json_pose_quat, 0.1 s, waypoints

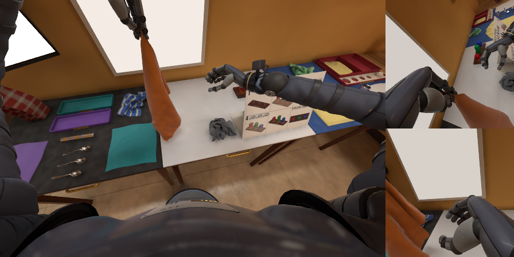R 541 -97 1087, 6 82 -57, 97 8 22, 37, tips 15 21 124, 21 73 125, 4 73 126, -13 73 122, -28 75 109. L 538 119 1263, 8 -15 -99, -72 68 -16, 0, tips 15 -51 121, 23 -55 127, 5 -39 121, -12 -47 122, -28 -49 109. Base. Head -3 58. Camera 119 -4 1429, 53 -3 -85, -5 -100 0
{"right": {"position": [0.541, -0.097, 1.087], "rotation": [0.267, -0.562, -0.686, -0.377], "gripper": 0.037, "thumb": [0.015, 0.021, 0.124], "index": [0.021, 0.073, 0.125], "middle": [0.004, 0.073, 0.126], "ring": [-0.013, 0.073, 0.122], "little": [-0.028, 0.075, 0.109]}, "left": {"position": [0.538, 0.119, 1.263], "rotation": [0.009, -0.392, 0.916, -0.085], "gripper": 0.000, "thumb": [0.015, -0.051, 0.121], "index": [0.023, -0.055, 0.127], "middle": [0.005, -0.039, 0.121], "ring": [-0.012, -0.047, 0.122], "little": [-0.028, -0.049, 0.109]}, "base": [0.000, 0.000, 0.000], "head": [-0.054, 1.012]}

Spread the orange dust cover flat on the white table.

{"right": {"position": [0.540, -0.094, 1.078], "rotation": [0.274, -0.562, -0.682, -0.379], "gripper": 0.038, "thumb": [0.015, 0.020, 0.124]}, "left": {"position": [0.538, 0.117, 1.263], "rotation": [0.010, -0.303, 0.949, -0.084], "thumb": [0.021, -0.082, 0.101], "index": [0.018, -0.025, 0.113], "middle": [0.006, -0.035, 0.118], "little": [-0.027, -0.050, 0.109]}, "head": [-0.048, 1.011]}
